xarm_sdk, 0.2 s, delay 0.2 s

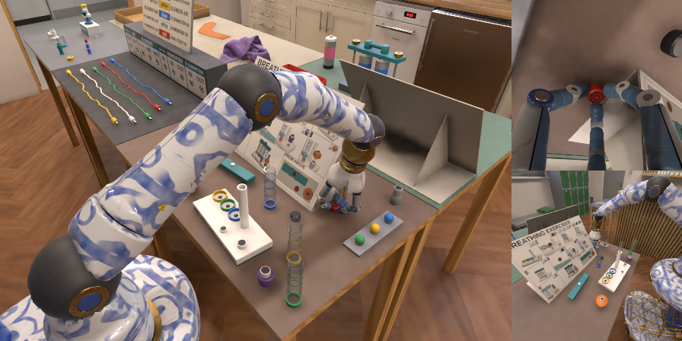R 628 -126 19, 6 20 -98, 18 96 21, 23, tips 0 -20 146, 16 9 145, -17 10 145. Base. Camera -23 -377 658, 62 49 -61, 59 -80 -3
arm.set_servo_cartesian([627.6, -126.3, 18.7, 168.1, 1.4, 168.9])
arm.set_gripper_position(136)
arm.move_thumb(0.0, -20.0, 145.8)
arm.move_index(15.9, 9.3, 145.3)
arm.move_middle(-16.9, 9.8, 145.0)
base.move(0.0, 0.0, 0.0)

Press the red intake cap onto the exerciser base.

arm.set_servo_cartesian([621.6, -143.1, 18.2, 168.1, 1.4, 168.9])
arm.set_gripper_position(42)
arm.move_thumb(0.0, -17.2, 144.7)
arm.move_index(13.6, 7.8, 144.4)
arm.move_middle(-14.4, 8.3, 144.2)
